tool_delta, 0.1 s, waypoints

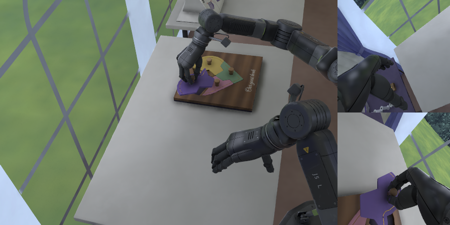R -8 997 1082, -1 100 -1, -80 -2 -60, 9, tips 15 32 125, 24 57 126, 6 56 126, -10 42 58, -22 41 52. L 101 762 529, -1 100 0, 96 0 -27, 96, tips 15 12 123, 21 -106 124, 4 -106 125, -13 -107 122, -28 -104 102. Base. Camera 1905, -7 73 68, 100 9 0

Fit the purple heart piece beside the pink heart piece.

R490480500499500473491t500508498i499496498m500497499r500500500l500500500 L499500500 B500501500
